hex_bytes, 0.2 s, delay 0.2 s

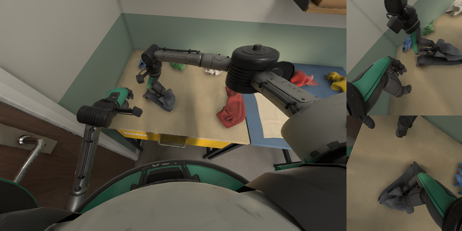R -52 497 378, 56 79 -24, -73 61 30, 3, tips 15 32 126, 23 49 125, 5 52 126, -13 48 122, -28 49 109. L -191 437 293, 0 97 26, 2 26 -97, 41, tips 15 -19 124, 21 -75 125, 4 -75 125, -13 -75 122, -28 -77 109. Base. Head -8 57. Camera 1321, 1 88 47, 100 -1 0

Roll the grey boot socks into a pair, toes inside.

7FB8097F9808807808FFF80080F80380080080080080080080080080080080080080080080080080080091F800800800800800800800800800800800800800800800800800800800800
